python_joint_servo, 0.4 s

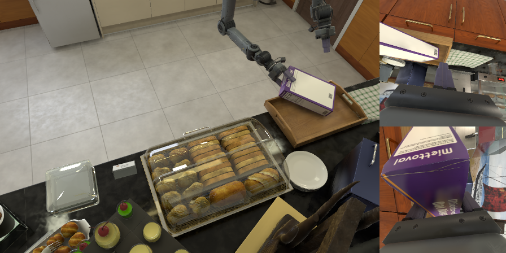R joints -8 -1 -13 103 -11 -19 86, 553 -53 107, 89 40 -23, 20 12 97, 71. L joints -2 30 -24 139 13 -90 27, 445 214 201, 67 6 -74, -8 100 0, 0. Torso joints 499. Base. Camera 1404 -907 1175, -55 18 -82, 28 96 2
right.servo_j([-0.146, -0.017, -0.234, 1.804, -0.191, -0.337, 1.508])
right.gripper.move(0.071)
left.servo_j([-0.037, 0.522, -0.420, 2.433, 0.235, -1.571, 0.480])
left.gripper.move(0.000)
torso.move(0.499)
base.move(0.000, 0.000, 0.000)

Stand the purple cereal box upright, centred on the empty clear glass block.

right.servo_j([-0.045, 0.093, -0.216, 2.007, -0.379, -0.666, 1.573])
right.gripper.move(0.066)
left.servo_j([-0.035, 0.522, -0.421, 2.431, 0.234, -1.571, 0.481])
